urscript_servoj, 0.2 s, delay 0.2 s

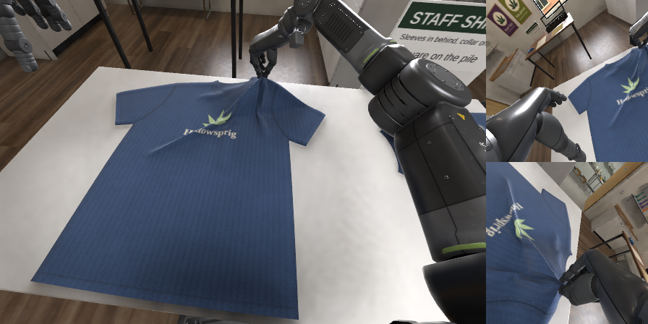R joints 98 21 -74 40 101 -69 -53, 719 -162 93, 12 -6 -99, 42 91 0, 0, tips 14 34 125, 21 50 126, 2 49 126, -12 47 122, -28 49 109. L joints 104 41 -45 104 70 -115 49, 502 218 305, 0 0 -100, -100 0 0, 96, tips 15 12 123, 21 -106 124, 4 -106 125, -13 -107 122, -28 -104 102. Torso joints 180. Base. Head -9 46. Camera 156 -12 450, 56 -11 -82, -15 -99 3
servoj([1.7169, 0.3710, -1.3002, 0.6964, 1.7627, -1.2023, -0.9274]) # right
rq_move(254) # right
set_thumb([0.014, 0.034, 0.125]) # right
set_index([0.021, 0.050, 0.126]) # right
set_middle([0.002, 0.049, 0.126]) # right
set_ring([-0.012, 0.047, 0.122]) # right
set_little([-0.028, 0.049, 0.109]) # right
servoj([1.8158, 0.7187, -0.7911, 1.8175, 1.2204, -2.0141, 0.8518]) # left
rq_move(0) # left
set_thumb([0.015, 0.012, 0.123]) # left
set_index([0.021, -0.106, 0.124]) # left
set_middle([0.004, -0.106, 0.125]) # left
set_ring([-0.013, -0.107, 0.122]) # left
set_little([-0.028, -0.104, 0.102]) # left
set_torso([0.180])
set_base([0.000, 0.000, 0.0000])
set_head([-0.1512, 0.7980])

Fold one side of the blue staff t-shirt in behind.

servoj([1.7670, 0.4235, -1.3092, 0.8303, 1.7286, -1.2233, -0.6330]) # right
rq_move(255) # right
set_thumb([0.021, 0.078, 0.101]) # right
set_index([0.018, 0.025, 0.113]) # right
set_middle([0.006, 0.035, 0.118]) # right
set_ring([-0.012, 0.048, 0.122]) # right
set_head([-0.1535, 0.7982])
